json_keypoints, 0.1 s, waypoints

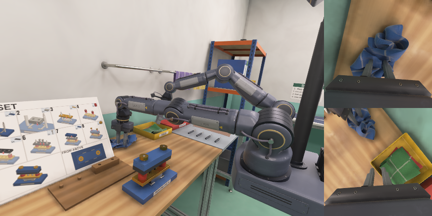R 646 39 111, 16 22 -96, 82 -57 0, 21. L 714 261 17, 2 0 -100, -94 -34 -2, 29. Base. Camera 45 832 406, 58 -79 -20, -79 -60 9
{"right": {"points": [627.3, 12.3, 226.7, 629.4, 50.7, 111.2, 663.0, 27.2, 111.3]}, "left": {"points": [711.8, 261.2, 136.9, 691.0, 253.1, 16.5, 737.1, 269.5, 17.4]}, "base": [0.0, 0.0, 0.000]}

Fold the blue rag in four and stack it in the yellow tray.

{"right": {"points": [627.4, 12.5, 226.7, 629.5, 50.9, 111.2, 663.1, 27.4, 111.3]}, "left": {"points": [710.4, 260.0, 132.9, 694.1, 253.5, 12.6, 730.8, 266.6, 13.3]}, "base": [0.0, -0.1, 0.000]}
